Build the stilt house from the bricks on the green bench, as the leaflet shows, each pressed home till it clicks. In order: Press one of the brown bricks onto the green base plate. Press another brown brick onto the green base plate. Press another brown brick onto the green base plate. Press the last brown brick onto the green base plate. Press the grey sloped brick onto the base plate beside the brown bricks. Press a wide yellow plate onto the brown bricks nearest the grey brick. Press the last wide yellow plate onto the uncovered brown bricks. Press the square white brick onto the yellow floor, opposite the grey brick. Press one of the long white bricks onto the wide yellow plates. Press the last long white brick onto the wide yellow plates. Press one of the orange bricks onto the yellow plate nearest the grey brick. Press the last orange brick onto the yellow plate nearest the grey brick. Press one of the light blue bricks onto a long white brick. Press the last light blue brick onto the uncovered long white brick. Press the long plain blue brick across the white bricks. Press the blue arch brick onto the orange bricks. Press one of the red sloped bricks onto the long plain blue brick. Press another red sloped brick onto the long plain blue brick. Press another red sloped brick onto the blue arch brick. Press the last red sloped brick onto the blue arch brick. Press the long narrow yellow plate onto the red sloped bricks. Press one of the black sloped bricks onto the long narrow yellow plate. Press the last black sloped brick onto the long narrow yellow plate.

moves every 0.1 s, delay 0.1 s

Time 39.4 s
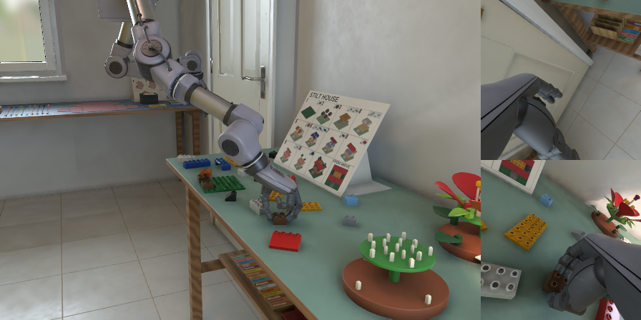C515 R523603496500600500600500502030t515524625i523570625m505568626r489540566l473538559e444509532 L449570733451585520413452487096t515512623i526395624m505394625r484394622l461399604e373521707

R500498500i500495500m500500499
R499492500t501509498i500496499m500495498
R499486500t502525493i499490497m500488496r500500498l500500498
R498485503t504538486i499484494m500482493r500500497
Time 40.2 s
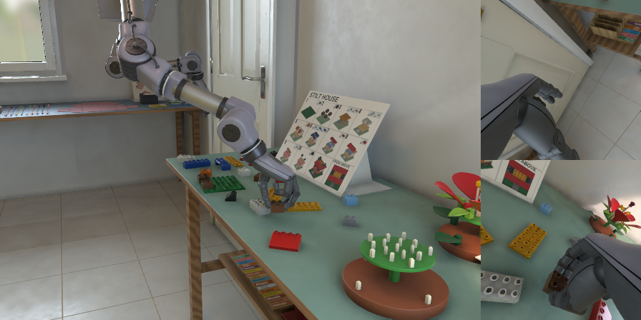C515 R520595501500600499600500503025t514527624i522567625m505567625r489540562l473538556e428509528 L449570733451585520413452487096t515512623i526395624m505394625r484394622l461399604e373521707

R476496545501495500500r500500497l500500498
R475497548501494500500
R474497549501494500500r500501497l500501498
R474497548501494500500
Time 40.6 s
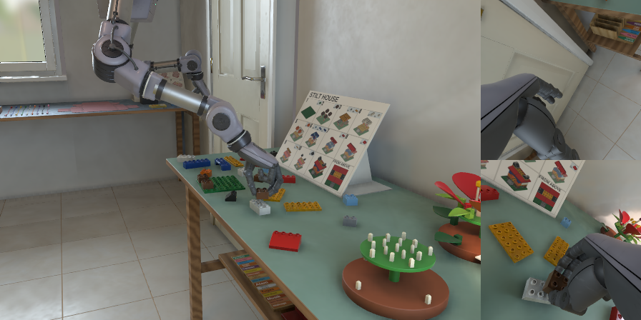C515 R511593521500600500599500510025t514527624i522567625m505567625r489540559l473538554e412510530 L449570733451585520413452487096t515512623i526395624m505394625r484394622l461399604e373521707

R475498547501493500500
R475498548501493500500r500501499l500501498
R475498547501494500500
R475498547501494500500
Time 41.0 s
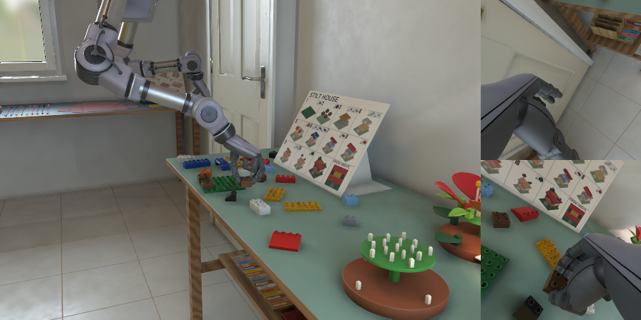C515 R501592542500600500598500520025t514527624i522567625m505567625r488542557l473539552e400513538 L449570733451585520413452487096t515512623i526395624m505394625r484394622l461399604e373521706

R477499544501495500500
R481500538500496500500
R485502529
R490506519501498501500
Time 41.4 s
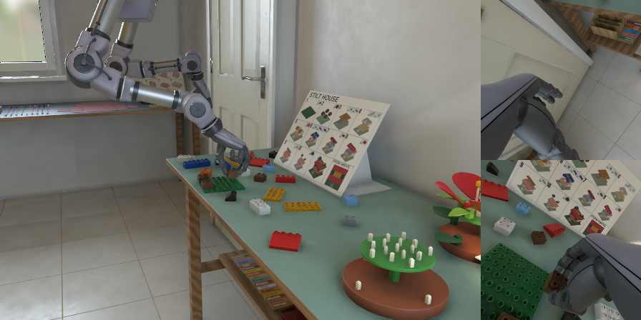C515 R492591559501600500597499526025t514527624i522567625m505567625r488542556l472539551e391517551 L449570733451585520413452487096t515512623i526395624m505394625r484394622l461399604e373521706

R495509509
R499506503
hold
hold
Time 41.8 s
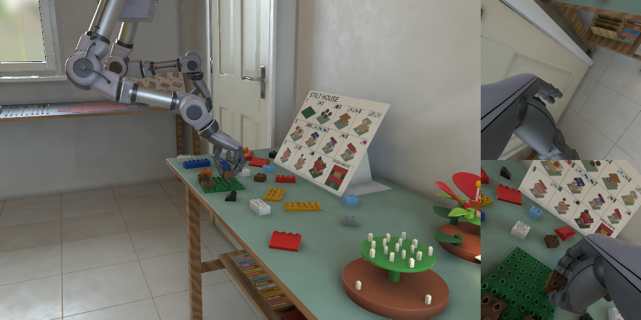C515 R490594563500600501596500527025t514527624i522567625m505567625r488542556l472539551e391518554 L449570733451585520413452487096t515512623i526395624m505394625r484394622l461399604e373521706

R500500500
R500501500
R499506500500500499500
R498511500t507538483m500479490r500501499l500501500
R498513500
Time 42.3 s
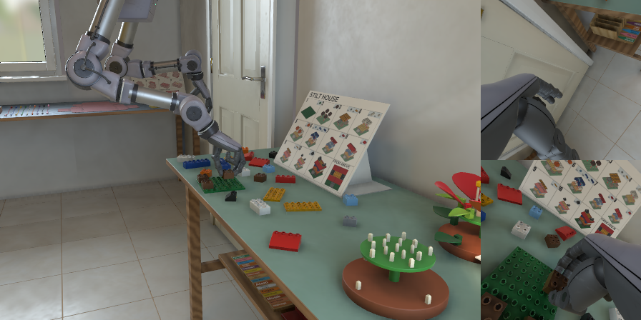C515 R490596563501600501596499527025t514527624i522567625m505567625r488542556l472539551e391519555 L449570733451585520413452487096t515512623i526395624m505394625r484394622l461399604e373521707

R499510500
R501507500
R501504500
R501503500
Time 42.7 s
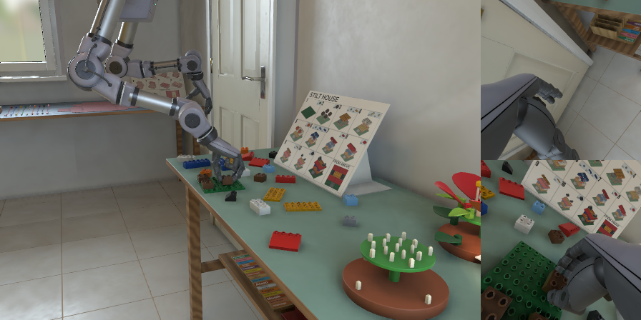C515 R490600563501600501596499527025t516527624i522567625m505566625r488543555l472540551e392520556 L449570733451585520413452487096t515512623i526395624m505394625r484394622l461399604e373521707

R500503499
R500504499
R499506500
R499508500t503539483
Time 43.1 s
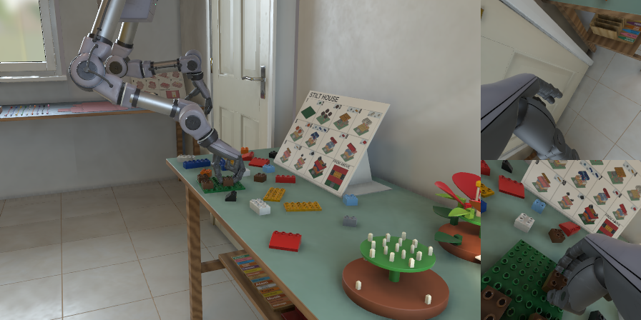C515 R490600563501600501596499527025t517526624i522567625m505566625r488543555l472540551e393520557 L449570733451585520413452487096t515512623i526395624m505394625r484394622l461399604e373521707

R498510500
R497512501m500482492
R497514500
hold
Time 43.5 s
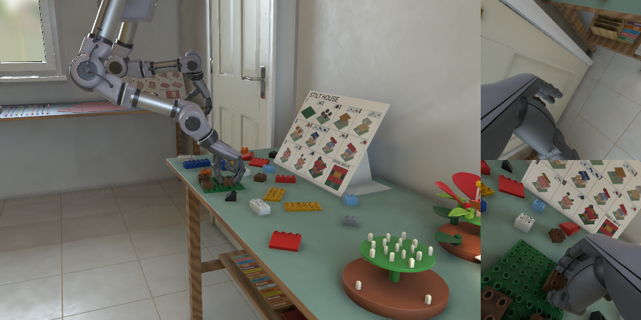C515 R490601563501600501596498527025t516526624i522566625m505565624r488543555l472540551e393520557 L449570733451585520413452487096t515512623i526395624m505394625r484394622l461399604e373521706

hold
R496512500
hold
R496511500
R497506500
R498501500
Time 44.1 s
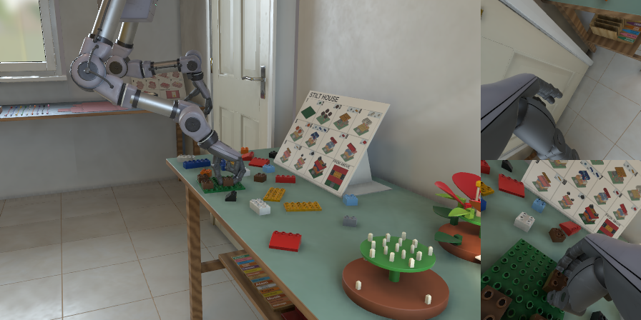C515 R490601563502600501596498527025t516525624i522566625m505565623r488543555l472540551e393520557 L449570733451585520413452487096t515512623i526395624m505394625r484394622l461399604e373521706

R499498500
R499496500
R500496499
hold
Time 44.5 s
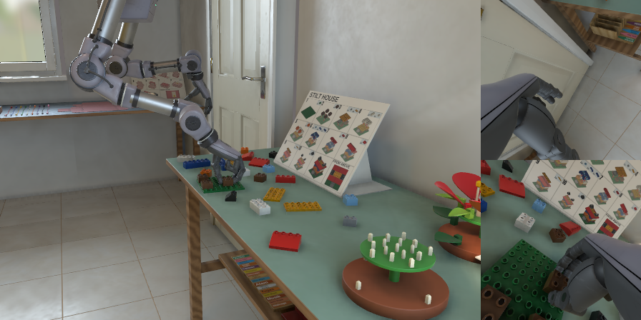C515 R490600563501600501596499527025t514526624i522566625m505566624r488543555l472540551e392520556 L449570733451585520413452487096t515512623i526395624m505394625r484394622l461399604e373521707

hold
hold
R499500501499500500500
R498500502498500500500
R498500502498500500500
